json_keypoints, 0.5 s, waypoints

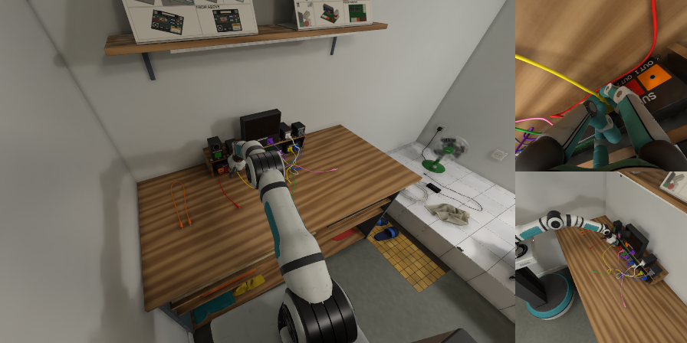R 873 -87 39, 44 -1 -90, 90 -5 44, 21, tips 0 28 99, 12 -6 149, 13 8 148, -8 10 146, -9 -4 147. Base. Camera 18 152 835, 67 -30 -68, -41 -91 0
{"arm": {"points": [820.7, -86.3, 147.0, 854.9, -86.2, 30.1, 892.0, -88.5, 48.3], "thumb": [0.0, 28.0, 99.3], "index": [11.8, -5.9, 148.8], "middle": [13.4, 7.7, 147.6], "ring": [-7.7, 9.9, 146.0], "little": [-8.6, -4.0, 147.0]}, "base": [0.0, 0.0, 0.000]}

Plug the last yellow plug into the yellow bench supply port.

{"arm": {"points": [828.8, -85.5, 149.4, 870.7, -85.9, 36.2, 893.7, -87.2, 47.7], "thumb": [0.0, 28.0, 100.3], "index": [4.6, -0.3, 144.5], "middle": [6.5, 5.5, 145.0], "ring": [0.1, 7.4, 142.5], "little": [0.1, 4.1, 141.1]}, "base": [0.1, -0.2, 0.000]}
